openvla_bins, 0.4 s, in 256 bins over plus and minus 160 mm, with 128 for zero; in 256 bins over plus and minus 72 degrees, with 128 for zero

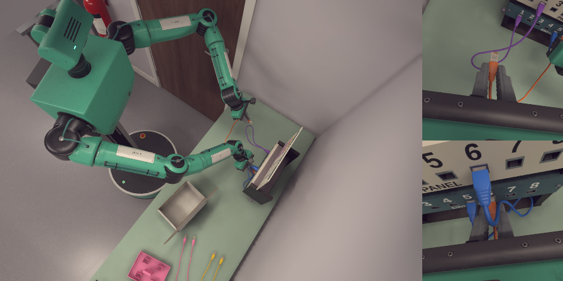R 227 168 1330, 53 65 55, -58 75 -32, 13. L 192 -112 1280, 48 50 72, -38 86 -34, 12. Base. Camera 1396, 4 -36 -93

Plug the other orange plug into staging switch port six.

129 129 128 128 128 128 0 128 128 128 128 128 128 0 128 128 128
